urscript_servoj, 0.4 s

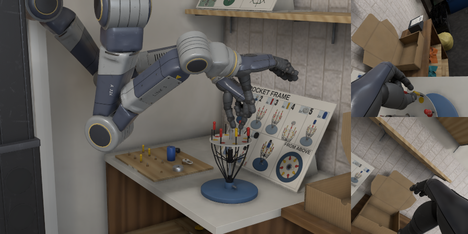R joints -74 15 135 137 45 -79 -46, 380 -360 377, 57 -9 -82, 81 -14 58, 96, tips 15 -12 123, 21 106 124, 4 106 125, -13 107 122, -28 104 102. L joints -6 47 -48 69 41 -66 -13, 506 -136 234, 0 0 -100, -46 89 0, 0, tips 15 -38 125, 16 -59 126, 6 -43 73, -10 -40 65, -21 -39 59. Torso joints 716. Base. Camera -487 -1110 597, 60 76 -24, 78 -62 0
servoj([-1.2855, 0.2549, 2.3594, 2.3945, 0.7868, -1.3701, -0.8014]) # right
rq_move(0) # right
set_thumb([0.015, -0.012, 0.123]) # right
set_index([0.021, 0.106, 0.124]) # right
set_middle([0.004, 0.106, 0.125]) # right
set_ring([-0.013, 0.107, 0.122]) # right
set_little([-0.028, 0.104, 0.102]) # right
servoj([-0.0972, 0.8176, -0.8378, 1.2087, 0.7219, -1.1492, -0.2218]) # left
rq_move(255) # left
set_thumb([0.015, -0.038, 0.125]) # left
set_index([0.016, -0.059, 0.126]) # left
set_middle([0.006, -0.043, 0.073]) # left
set_ring([-0.010, -0.040, 0.065]) # left
set_little([-0.021, -0.039, 0.059]) # left
set_torso([0.716])
set_base([0.000, 0.000, 0.0000])

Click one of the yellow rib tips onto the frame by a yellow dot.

servoj([-0.0993, 0.8207, -0.8354, 1.2113, 0.7226, -1.1553, -0.2183]) # left
set_thumb([0.016, -0.051, 0.120]) # left
set_index([0.018, -0.047, 0.122]) # left
set_middle([0.006, -0.044, 0.073]) # left
set_base([0.000, 0.000, 0.0002])
